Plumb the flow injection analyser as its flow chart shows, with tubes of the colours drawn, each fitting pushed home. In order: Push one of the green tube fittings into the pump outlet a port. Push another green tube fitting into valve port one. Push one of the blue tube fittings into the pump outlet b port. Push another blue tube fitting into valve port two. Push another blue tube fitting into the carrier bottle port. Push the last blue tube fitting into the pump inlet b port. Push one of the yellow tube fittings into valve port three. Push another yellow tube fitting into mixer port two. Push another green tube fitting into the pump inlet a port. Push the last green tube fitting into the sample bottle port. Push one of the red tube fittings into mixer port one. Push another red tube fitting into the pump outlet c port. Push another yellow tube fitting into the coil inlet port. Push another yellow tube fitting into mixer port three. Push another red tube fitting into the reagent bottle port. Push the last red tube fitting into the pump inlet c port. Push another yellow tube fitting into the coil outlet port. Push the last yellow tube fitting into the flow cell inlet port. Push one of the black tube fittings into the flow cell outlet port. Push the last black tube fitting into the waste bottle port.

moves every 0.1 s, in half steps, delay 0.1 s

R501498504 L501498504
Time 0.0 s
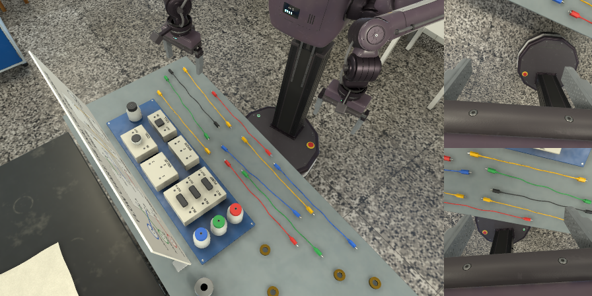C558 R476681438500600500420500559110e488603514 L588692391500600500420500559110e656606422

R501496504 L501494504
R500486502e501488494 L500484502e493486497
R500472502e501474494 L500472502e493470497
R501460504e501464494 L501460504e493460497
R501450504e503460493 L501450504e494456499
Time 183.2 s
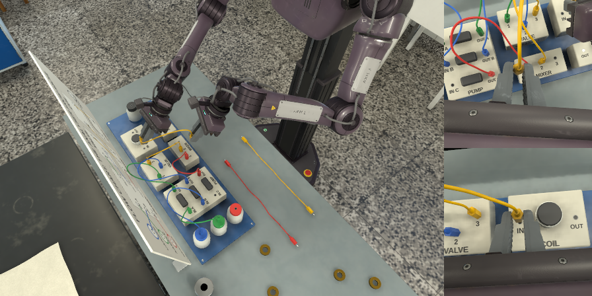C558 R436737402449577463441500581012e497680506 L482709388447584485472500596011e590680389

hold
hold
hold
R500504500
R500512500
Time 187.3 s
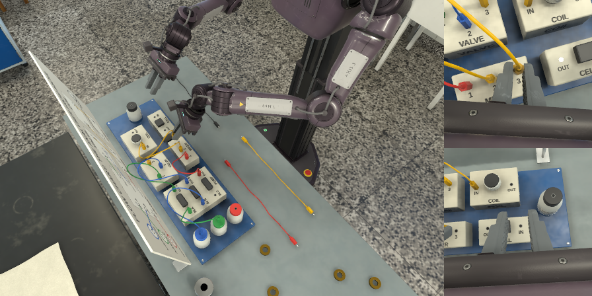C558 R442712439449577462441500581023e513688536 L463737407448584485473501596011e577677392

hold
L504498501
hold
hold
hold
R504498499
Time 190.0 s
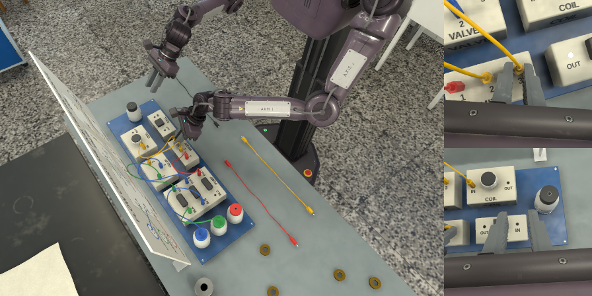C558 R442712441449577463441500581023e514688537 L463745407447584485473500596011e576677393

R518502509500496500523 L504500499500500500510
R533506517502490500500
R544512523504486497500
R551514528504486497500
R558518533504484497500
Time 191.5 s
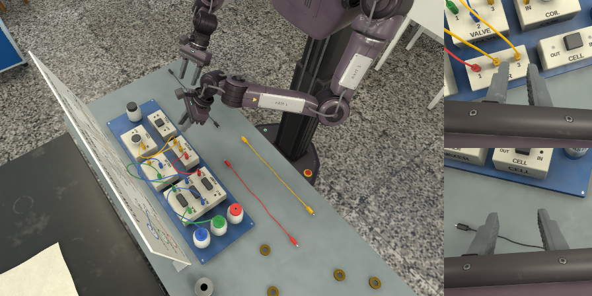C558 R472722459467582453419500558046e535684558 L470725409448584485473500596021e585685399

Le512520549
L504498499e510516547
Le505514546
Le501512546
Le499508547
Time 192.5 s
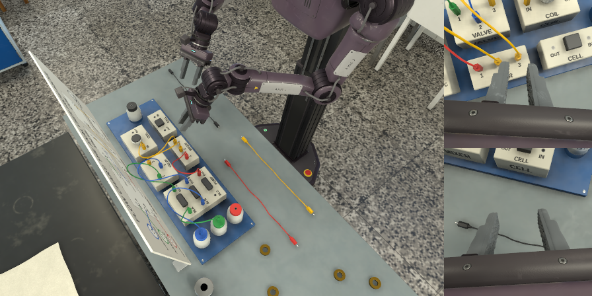C558 R474723460468582453417500556046e535684559 L471721409448584485473500596021e588692426

R547512525502488498500 L549438427476524479500
R542510520502488498500 L566474396466536467500
R533510515502490500500 L572492383464538463500
R527508514502492500500 L572500381464538465500
R522506513502494500500 L573500385464538465500
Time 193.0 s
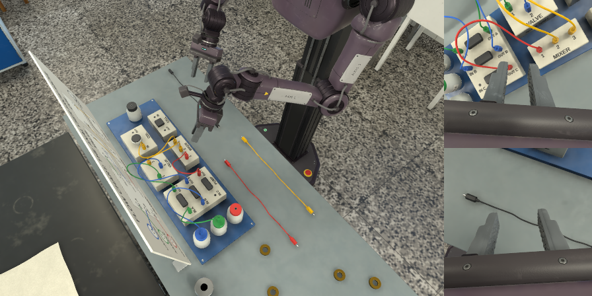C558 R484726466474583451412500547046e540678568 L485710385463589474502528596024e589691413

R518504509 L573500389464540463500
R511502504500498498500 L568500396463542459500
L557502412462544453500
R500498500500500500500 L539502439465546447500
L526500461468548442500
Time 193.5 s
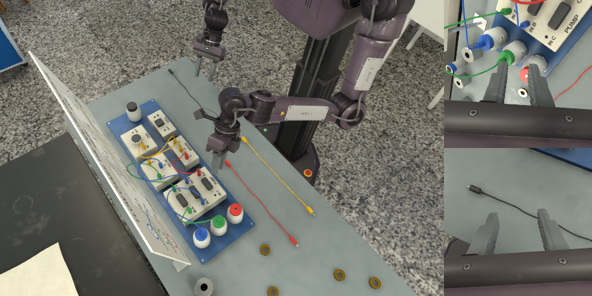C558 R487727467476584451410500544046e541676570 L502710358484587454553547570024e597687398

L520500472468548442500
L517500477469546444500
L517500479471542448500
L516500483474536453500
L512500486480530461500
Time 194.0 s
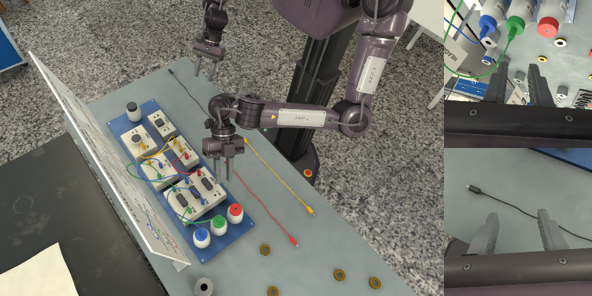C558 R487727467476584451410500544046e541676570 L506711350503573432594521526024e594678384

L508500489483524470500
L507498493488520478500
L507498495492512485500
L504500499497504494500
hold
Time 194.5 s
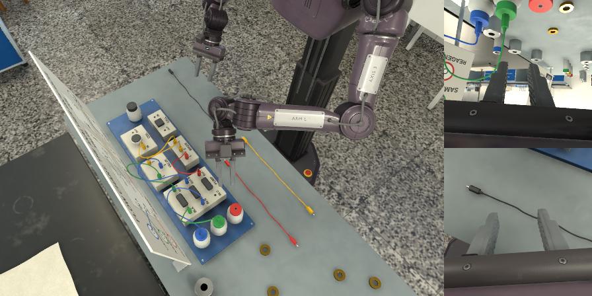C558 R487727467476584451410500544046e541676570 L508711348505563422600500507024e593672378

L500498502500500500500
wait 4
R502500502
hold
hold
R502500502
B500500508
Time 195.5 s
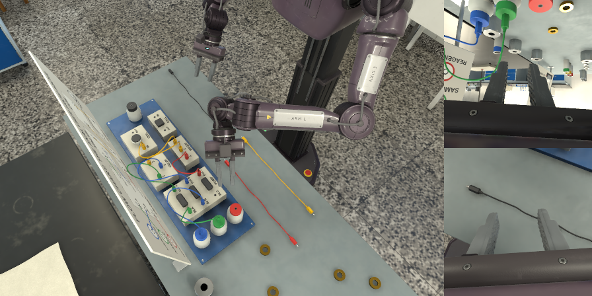C558 R487727467476584451410500544046e541676570 L508711348505563422600500507024e593672378

B501500523
B501499540
B501499553
B502499562
B502499565
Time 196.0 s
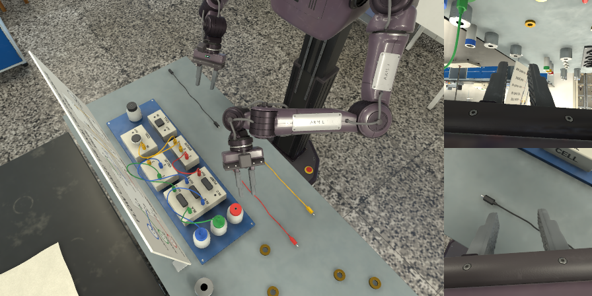C558 R489727454483584448405500532046e532676565 L526711338516563424598500520024e604672379

B502499562
B501499554
B501499541
B500500526
hold
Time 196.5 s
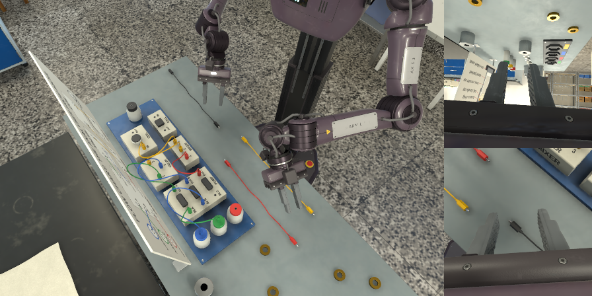C558 R497727435493584446401500512046e515676551 L556711329530563428592500539024e625672385

hold
hold
hold
hold
hold
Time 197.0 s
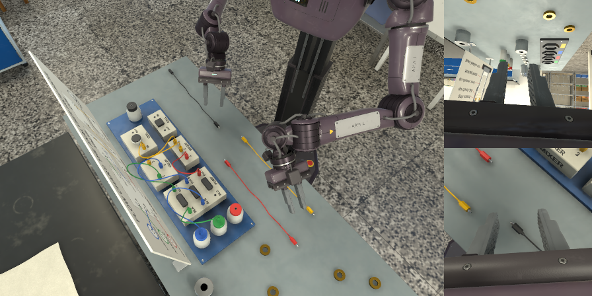C558 R497727435494584446401500512046e514676550 L557711329531563429592500540024e627672386

L502530502
R504498499 L502562502
L504584499
L502594500
L502588502
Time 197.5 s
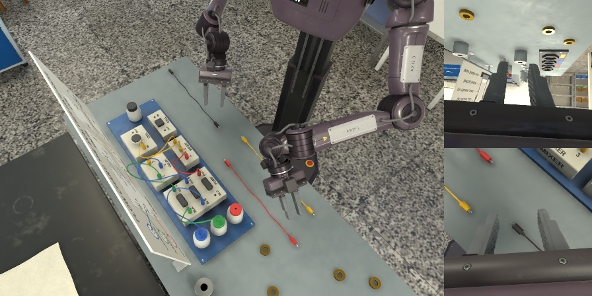C558 R498727434494584446401500512046e514676549 L558726329531563429592500540024e626671385

L503572504
L503554504
L502538502
L500520502
hold
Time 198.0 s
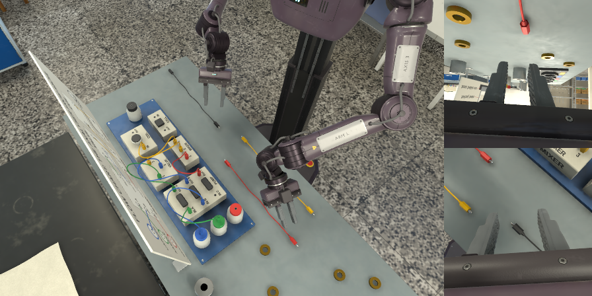C558 R498727434494584446401500512046e514676549 L558742329531563429592500540024e620670384

hold
hold
L509514494500492500500
L516530485500484500500
L517540481500480500500
L517544479500478500500
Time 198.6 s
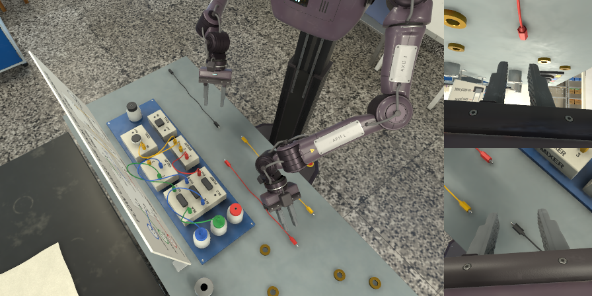C558 R498727434494584446401500512046e514676549 L559746327535563431589500545024e617671385

L516540483500480502500
L514534488500486502500
L511530490500492500500
L509524492
L506516497
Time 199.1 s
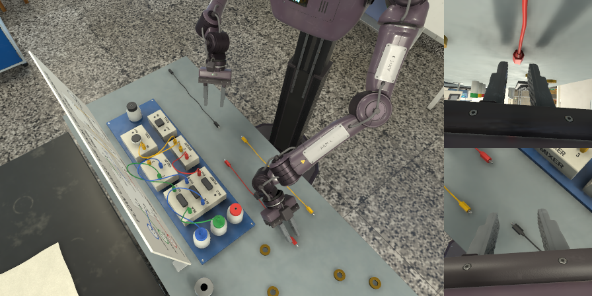C558 R498727434494584446401500512046e514676549 L563757322546563437581500559024e605672389

L506512499
hold
hold
L502498502500500502476
hold
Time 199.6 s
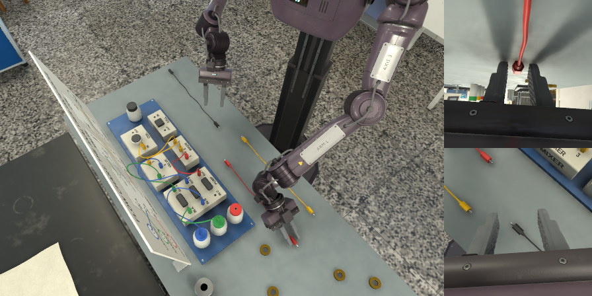C558 R498727434494584446401500512046e514676549 L563760321546563437581500559024e603672389

L502500502
hold
hold
hold
hold
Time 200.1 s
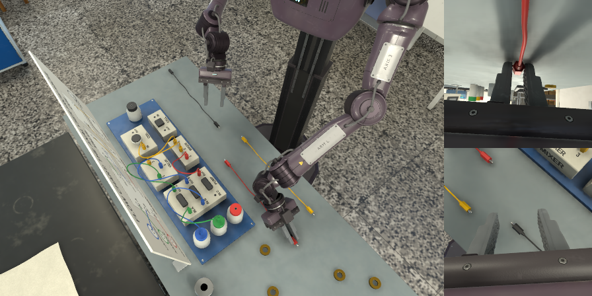C558 R498727434494584446401500512046e514676549 L563760321546563437581500559013e603672389

hold
L493474509
L485446521
L484422525501502504500
L484410525502502510500
